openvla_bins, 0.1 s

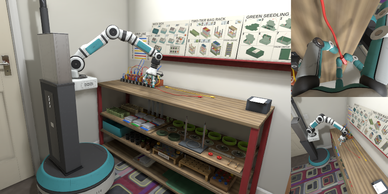R 24 -107 1599, -30 93 23, -95 -30 -7, 22, tips 0 -19 133, 113 -37 129, 12 15 133, -12 15 133, -112 -36 130. Base. Camera 1173, 2 -96 -27

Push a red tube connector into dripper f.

112 122 132 121 123 122 12 128 128 128 128 128 128 128 128 128 128 128 128 128 128 128 128 128 128
